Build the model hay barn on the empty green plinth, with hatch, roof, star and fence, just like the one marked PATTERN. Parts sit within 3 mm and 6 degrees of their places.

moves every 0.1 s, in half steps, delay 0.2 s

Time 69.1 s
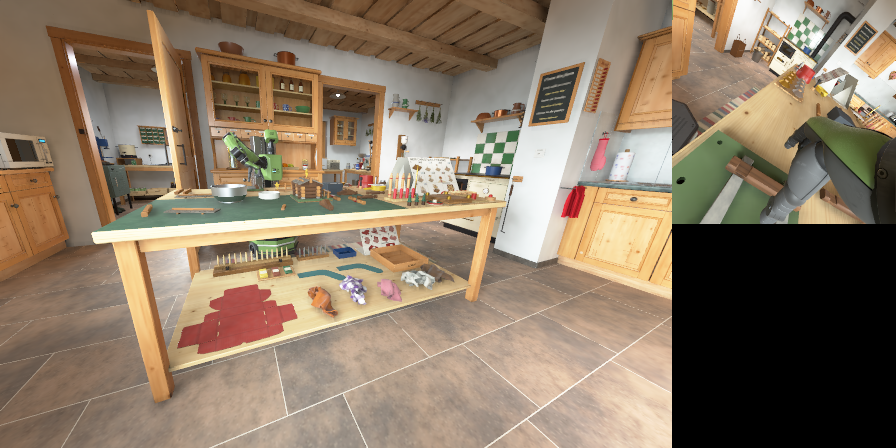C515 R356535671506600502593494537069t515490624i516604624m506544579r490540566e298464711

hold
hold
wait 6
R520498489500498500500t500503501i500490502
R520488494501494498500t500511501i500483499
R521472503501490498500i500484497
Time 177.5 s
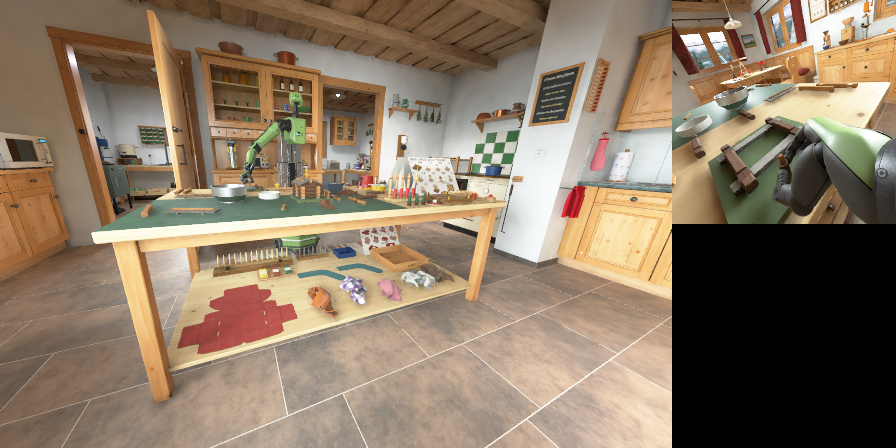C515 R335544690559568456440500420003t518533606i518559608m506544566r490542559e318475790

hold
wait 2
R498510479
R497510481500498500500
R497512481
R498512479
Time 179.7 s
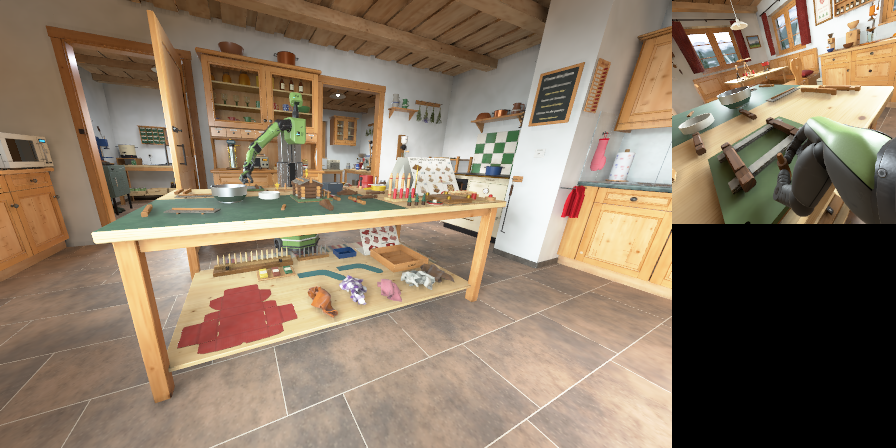C515 R334544690559569457443497418003t517534606i518559608m506544564r490542557e318475790

hold
hold
R501508478502502496500
R501510478502504495500
hold
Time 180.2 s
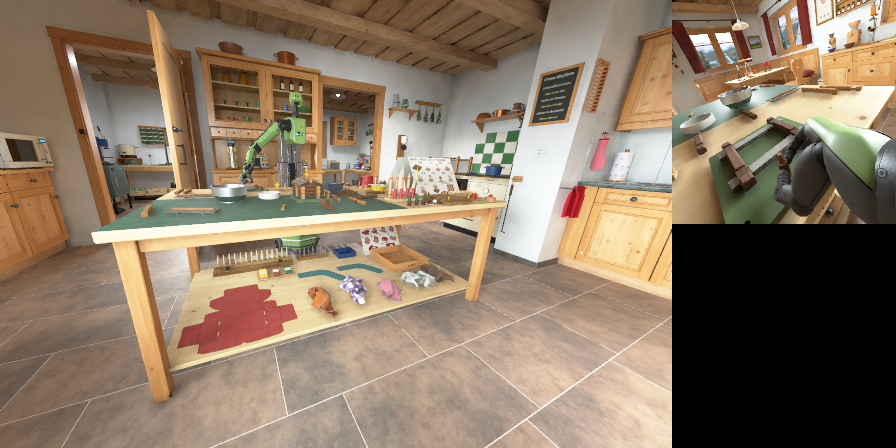C515 R334544690559568457443497418003t517534606i518559607m506544566r490542559e318475790

R500510480503502499500
R500510480
hold
hold
hold
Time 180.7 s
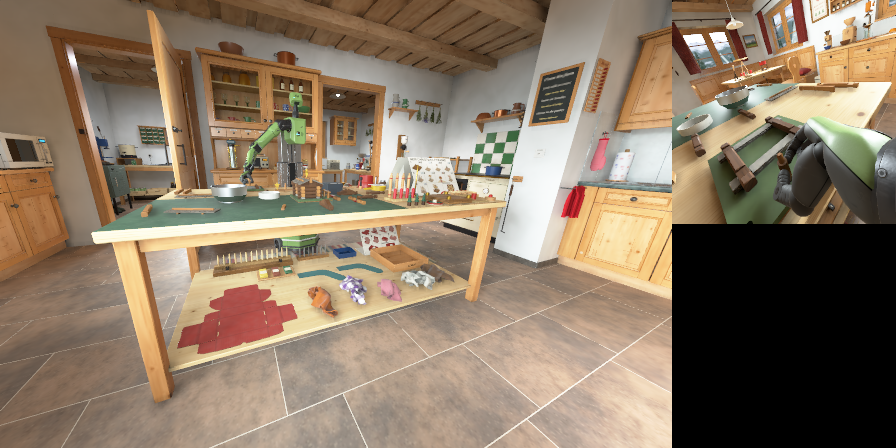C515 R335545690559567456441499419003t517534606i518559607m506544566r490542559e318475790

R498508479
R497510481
hold
R498512479
R498512479
R498512479
hold
R500510480
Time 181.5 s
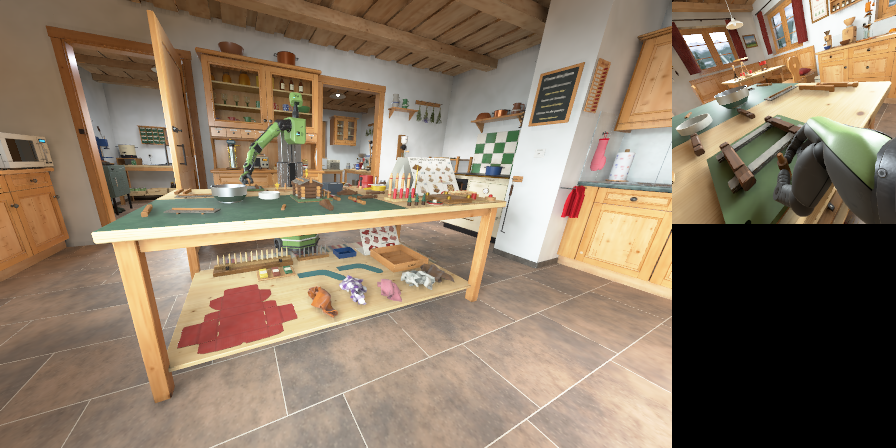C515 R335546690559567456441499419003t517534606i518559607m506544566r490542559e319476790

hold
hold
hold
R499510478
R499512478500502500500
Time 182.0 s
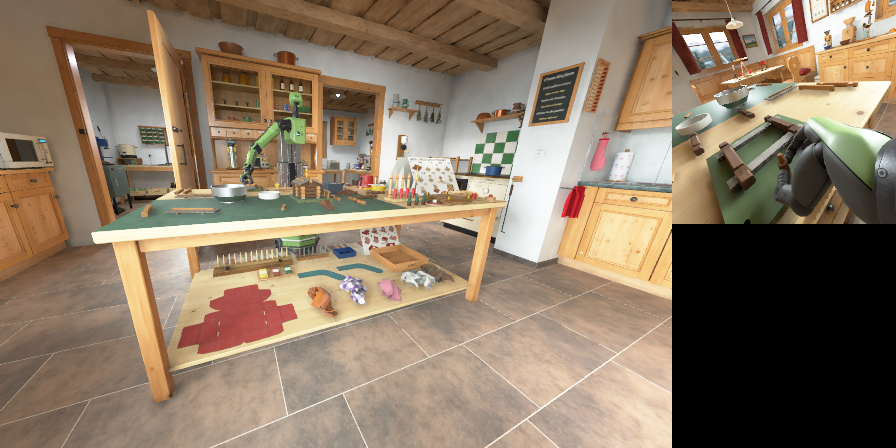C515 R335546690559568456441499419003t517534606i518559607m506544566r490542559e319476790

R500514480
R500514480
hold
hold
hold
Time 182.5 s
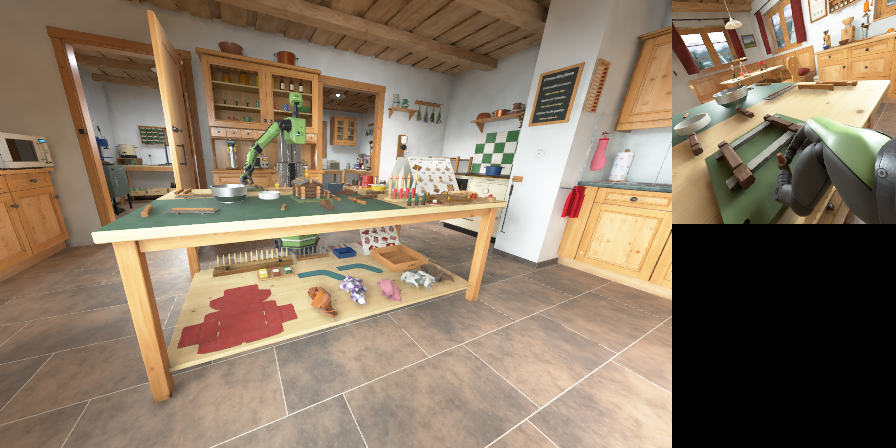C515 R335547690559567456440499420003t517534606i518559607m506544566r490542559e320477789

R497510481
R497512481
R499514482
hold
R497510481
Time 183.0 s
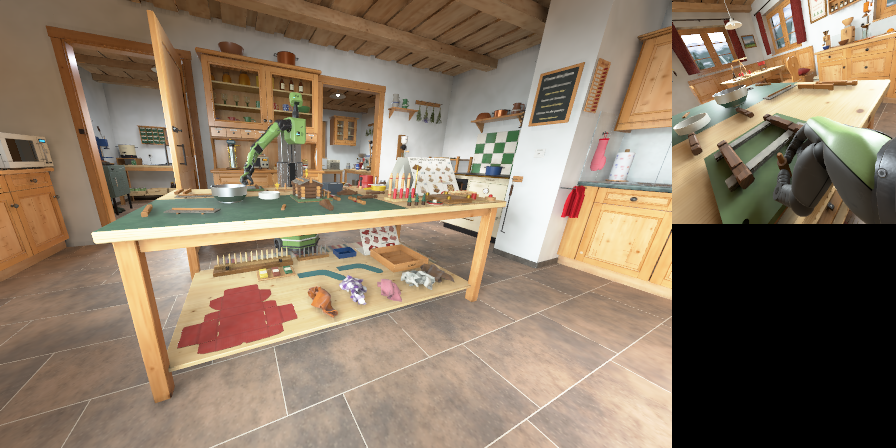C515 R335547690559567455440499420003t517534606i518559607m506544566r490542559e321477789

Rt501501500
hold
hold
Ri500499500
Rt499500500i500500501
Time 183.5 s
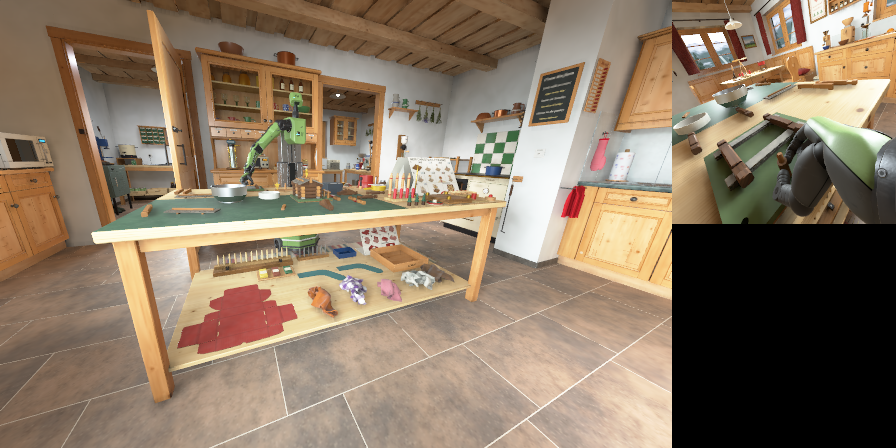C515 R335548690559567455440499420003t518533606i519559607m506544566r490542559e321478789

Rt500499500i500502500
Rt500497500i500503500
Rt500496500i500504500
Rt499492501i499508500m500500502r500499502
Ri499508500m500499505r500499504
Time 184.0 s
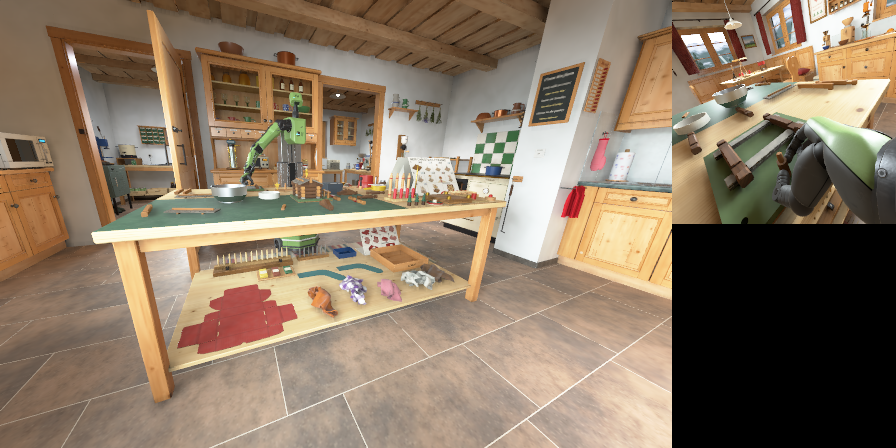C515 R335548690559567455440499420006t518531606i518561608m506544566r490542559e321478789

Rt500496500m500499505r500499505
Ri499502500m500499505r500499504
Rm500500503r500500502
R497506481r500500503
R492500483503500499500
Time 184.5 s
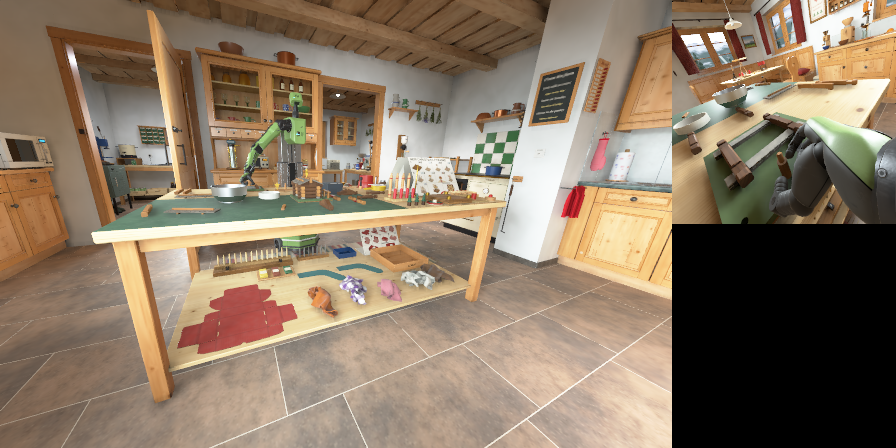C515 R335548690559567455440499420017t517525607i517569608m506543572r490540564e321478789

R489496486m500500501
R488492488
R489486486503498499500r500500499
R485476485504498500500
R485468485506498501500
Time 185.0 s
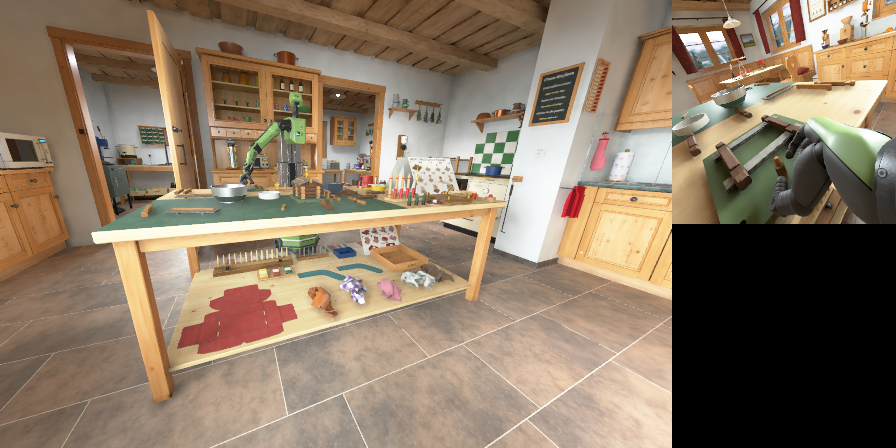C515 R333546691559568456440500420017t517524607i517569608m506543574r490540567e318475790

R490462483506498501500
R497468483506498501500
R502480481504498500500
R505494478503498499500
R504504476
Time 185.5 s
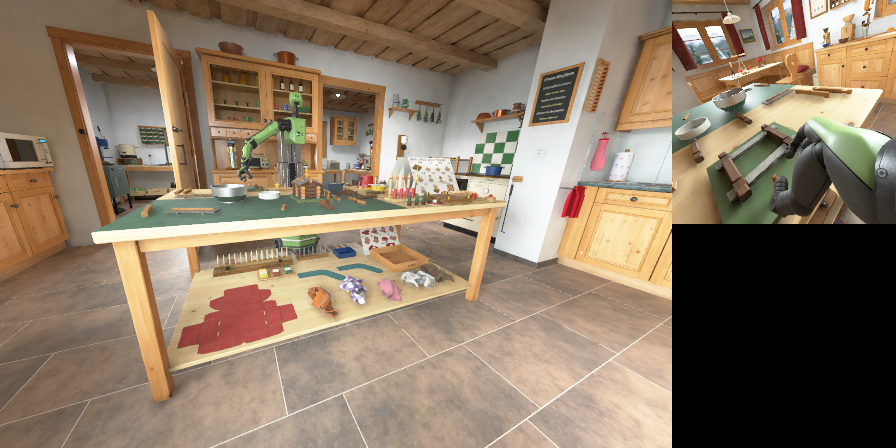C515 R330535693559570460441504419017t517524607i517569608m506543574r490540566e307462789

hold
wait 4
Rt500499501i500501502m500500501
Rt501494509i500509511m499501512
Rt500482517i501522517m498515535
Rt500471515i504530513m499537546
